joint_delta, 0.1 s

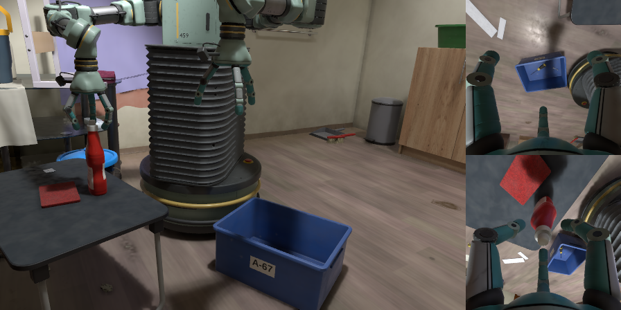R joints 81 27 -95 82 -126 96 57, 555 -146 533, 0 0 -100, -87 50 0, 66, tips 0 -41 147, 35 20 147, -35 20 147. L joints 88 39 -88 79 -127 110 -86, 580 270 632, 0 0 -100, 0 -100 0, 142, tips 0 82 147, 71 -41 147, -71 -41 147. Torso joints 53. Camera 1393 482 775, -92 -22 -31, -25 97 4

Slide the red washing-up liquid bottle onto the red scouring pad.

R495500500498498495502501t500500500i500500500m500500500
